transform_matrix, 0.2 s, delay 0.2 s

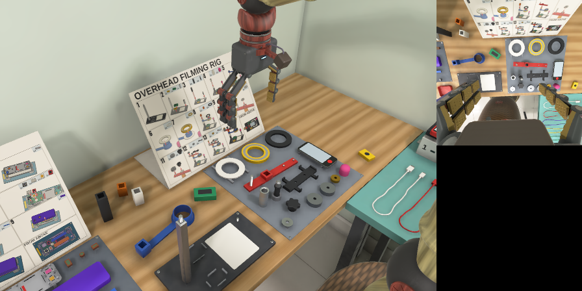R 515 -100 298, 0 0 -100, 0 -100 0, 132. Base. Camera 32 440 795, 57 -52 -64, -67 -74 0
matrix: 1.000 0.000 -0.002 0.515 0.000 -1.000 -0.001 -0.100 -0.002 0.001 -1.000 0.298; gripper: 0.132
base: 0.000 0.000 0.000

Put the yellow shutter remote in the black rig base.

matrix: 1.000 0.000 -0.003 0.515 0.000 -1.000 0.000 -0.100 -0.003 0.000 -1.000 0.261
